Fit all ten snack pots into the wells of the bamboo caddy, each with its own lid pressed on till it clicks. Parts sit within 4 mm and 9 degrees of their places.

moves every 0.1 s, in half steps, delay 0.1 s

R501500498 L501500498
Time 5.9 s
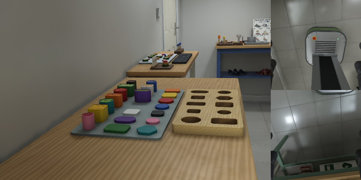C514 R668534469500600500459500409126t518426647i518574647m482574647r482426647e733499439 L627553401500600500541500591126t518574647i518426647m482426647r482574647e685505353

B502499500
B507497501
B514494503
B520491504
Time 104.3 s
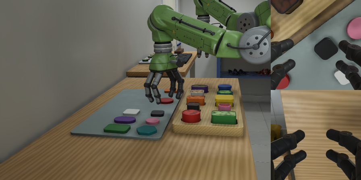C514 R576552616500600500474500404031t518476647i518524646m482524646r482476646e612516553 L514572492501600499417500444067t518542646i518459647m482458647r482542647e578526452

L480532496502502501500
L497518497
hold
hold
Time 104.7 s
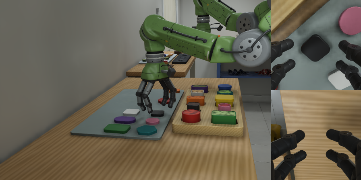C514 R576552616500600500474500404031t518476647i518524646m482524646r482476646e612516553 L512576492500600500417500444067t518542646i518458647m482458647r482542647e576527452

hold
L500504500t500497501i500503500m500503500r500497500
L500508500t500492501i500508500m500508500r500492500
L501514498t500488500i500512500m500512500r500488500
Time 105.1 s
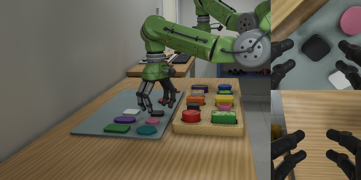C514 R576552616500600500474500404031t518476647i518524646m482524646r482476646e612516553 L511577492500600500417500444062t518539647i518461647m482461647r482539647e576527452

L503520500t500488500i500512500m500512500r500488500
L503520500t500488500i500512500m500512500r500488500
L503518497t500488500i500512500m500512500r500488500
Lt500488500i500513500m500512500r500488500
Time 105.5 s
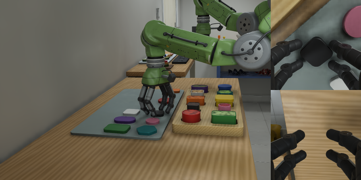C514 R576552616500600500474500404031t518476647i518524646m482524646r482476646e612516553 L512581492500600500417500444033t518523647i518475647m482475647r482525647e577528452

L501508496t500494500i500511500m500511500r500489500
L501508496t500501500i500500499m500500499r500498500
Lt500495498i500506498m500506498r500495498
L501508496t500493497i500507497m500508497r500494497
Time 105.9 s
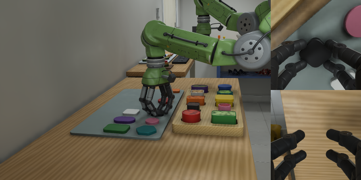C514 R576552616500600500474500404031t518476647i518524646m482524646r482476646e612516553 L511581492500600500417500444027t519521647i518478647m482477647r482520647e576528452

L504502495
L507486495
L511466494
L529446491500502500500
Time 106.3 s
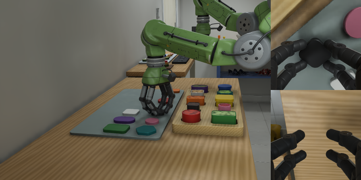C514 R576552616500600500474500404031t518476647i518524646m482524646r482476646e612516553 L512578492500600500417500444025t519519646i518478646m482478647r482520646e577528452

L551436483500504500500
L572450478500506500500
L583470474500508500500
L583486474498508499500
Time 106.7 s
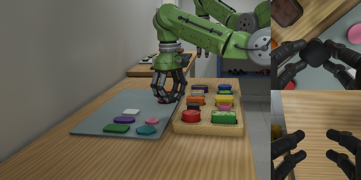C514 R576552616500600500474500404031t518476647i518524646m482524646r482476646e612516553 L526568488499600500415500448025t519519646i518478646m482478647r482520646e588526446

L576496476498508499500
L557502483
L536502489
L517502493
